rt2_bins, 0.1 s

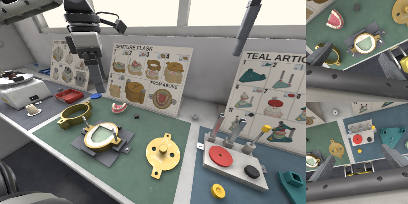R 396 -85 296, 0 0 -100, 0 -100 0, 110. L 331 300 202, -1 0 -100, -71 -70 0, 110. Base. Camera 122 36 328, 75 33 -57, 40 -91 0

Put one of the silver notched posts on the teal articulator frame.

0 128 128 128 128 128 128 0 128 128 128 128 128 128 0 132 128 127
